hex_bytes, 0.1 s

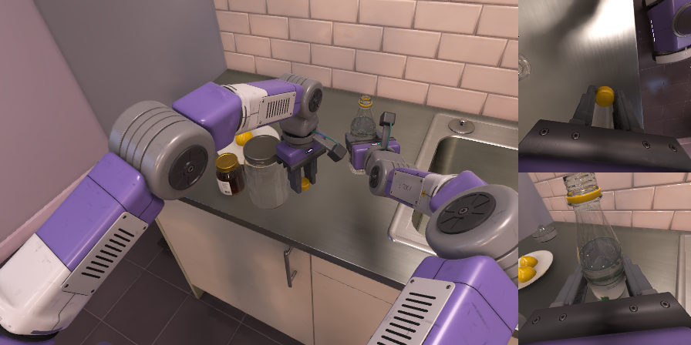R 179 566 670, -3 32 95, 100 0 3, 57. L 26 577 552, 0 100 0, -81 0 -59, 31. Camera 1594, -9 69 71, 99 12 0

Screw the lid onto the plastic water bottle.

7BB71B73989E80D7DD6C17D38366E87FF8026A0B3E
